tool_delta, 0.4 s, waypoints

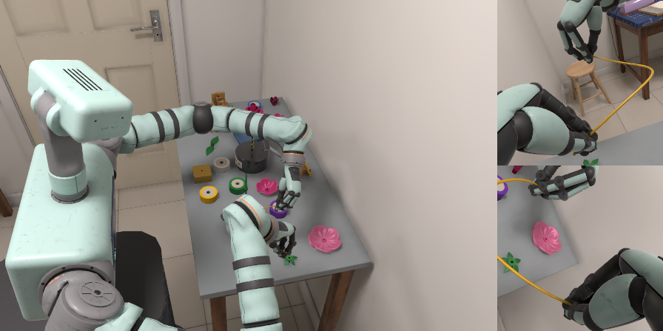R 86 768 558, 8 99 -11, 82 -1 58, 0, tips 11 36 104, 17 40 105, 3 39 105. L 89 781 713, -41 89 -22, -41 4 91, 0, tips 12 -38 105, 18 -42 105, 4 -38 105. Base. Camera 1754, 1 67 75, 100 -1 0

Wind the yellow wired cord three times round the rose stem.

R501515478498495489500t502509497i499493497m500498499 L516525486517515474500t502487496i499510497m500503498 B501500500
